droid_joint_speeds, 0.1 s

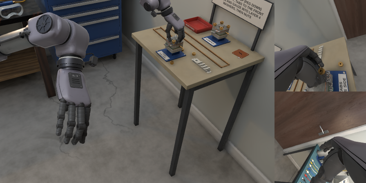R joints -17 26 135 159 94 -157, 339 -368 292, -13 -48 -87, 90 -42 10, 96, tips 15 -12 123, 26 105 124, 5 106 125, -16 106 122, -40 102 103. L joints -38 36 99 21 -23 16, 264 464 104, 0 1 -100, -100 -2 0, 22, tips 16 -28 124, 22 -65 126, 5 -65 125, -11 -40 66, -27 -38 59. Torso joints 734. Base. Camera 700 -661 797, -37 65 -66, 86 52 3

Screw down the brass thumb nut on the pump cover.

[0.00, 0.00, 0.00, 0.00, 0.00, 0.00, 0.00, 0.000, 0.000, 0.000, 0.000, 0.000, 0.000, 0.000, 0.000, 0.000, 0.000, 0.000, 0.000, 0.000, 0.000, 0.000, 0.10, 0.56, -0.02, 2.34, -0.27, -2.57, 0.77, 0.000, 0.000, 0.000, 0.000, 0.000, 0.000, 0.000, 0.000, 0.000, 0.000, 0.000, 0.000, 0.000, 0.000, 0.000, 0.000, 0.000, 0.000, 0.00]
